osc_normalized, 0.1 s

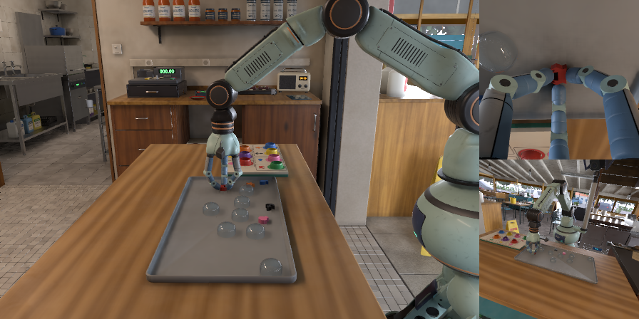R 579 112 19, 0 0 -100, 99 -17 0, 15, tips 0 -16 146, 15 9 146, -11 6 146. Base. Camera 177 991 389, 36 -89 -30, -93 -37 -1

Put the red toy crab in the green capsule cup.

[0.000, 0.000, 0.050, 0.000, 0.000, 0.000, 0.81, 0.000, 0.000, 0.000, 0.000, 0.000, 0.000, 0.000, 0.000, 0.000, 0.000, 0.000, 0.000]
